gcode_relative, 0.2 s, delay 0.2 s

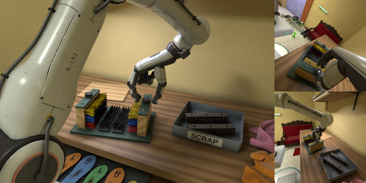R 573 -44 127, 0 4 -100, -16 99 4, 44, tips 22 34 177, 33 99 178, 9 99 177, -14 57 94, -30 55 84. Base. Camera -147 -295 461, 86 35 -38, 39 -92 4

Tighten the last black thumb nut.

G91 G1 X0.0 Y0.0 Z0.0 A0.0 B0.0 C0.0 S29.0
M100 (thumb) 0.1 1.2 0.3
M100 (index) 0.0 -4.3 0.0
M100 (middle) 0.0 -3.4 0.0
